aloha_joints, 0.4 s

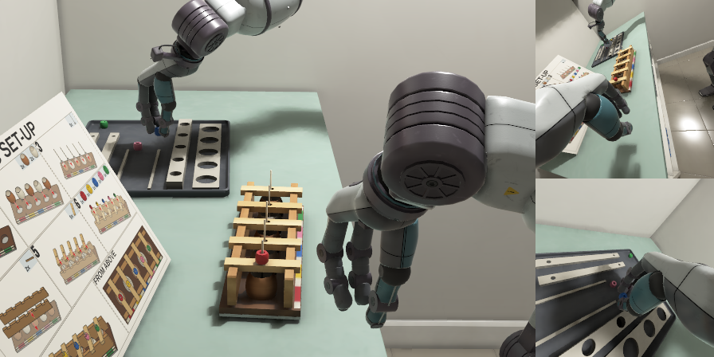R joints 80 57 -89 86 42 -79 104, 744 -509 65, 1 0 -100, 44 -90 1, 9, tips 22 44 153, 34 74 154, 9 72 154. L joints 48 54 -32 92 95 -82 -61, 638 349 142, 0 0 -100, -15 99 0, 20, tips 21 -38 153, 30 -78 155, 6 -78 154. Torso joints 553. Base. Camera 923 974 559, -25 -89 -38, -96 26 2
[0.835, 0.944, -0.565, 1.600, 1.650, -1.434, -1.057, 0.17, 0.021, -0.038, 0.153, 0.030, -0.078, 0.155, 0.006, -0.078, 0.154, 1.403, 0.997, -1.552, 1.499, 0.730, -1.382, 1.808, 0.08, 0.022, 0.044, 0.153, 0.034, 0.074, 0.154, 0.009, 0.072, 0.154, 0.553, 0.000, 0.000, 0.000]

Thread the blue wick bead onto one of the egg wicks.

[0.831, 0.942, -0.567, 1.597, 1.649, -1.433, -1.059, 0.17, 0.021, -0.038, 0.153, 0.030, -0.078, 0.155, 0.006, -0.078, 0.154, 1.434, 0.949, -1.578, 1.631, 0.712, -1.429, 1.796, 0.00, 0.022, 0.048, 0.152, 0.034, 0.073, 0.154, 0.009, 0.070, 0.154, 0.555, 0.000, 0.000, 0.000]
